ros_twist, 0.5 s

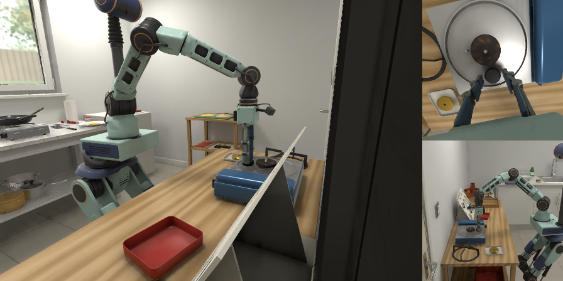R 590 7 99, 1 0 -100, -2 -100 0, 54. Base. Camera 753 -789 354, -35 91 -24, 93 36 -2

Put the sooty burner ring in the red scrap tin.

twist: {linear: {x: 0.030, y: -0.002, z: 0.047}, angular: {x: 0.00, y: -0.44, z: 0.06}}
gripper: {position: 0.082}
cmd_vel: {linear: {x: 0.000, y: 0.000}, angular: {z: 0.000}}
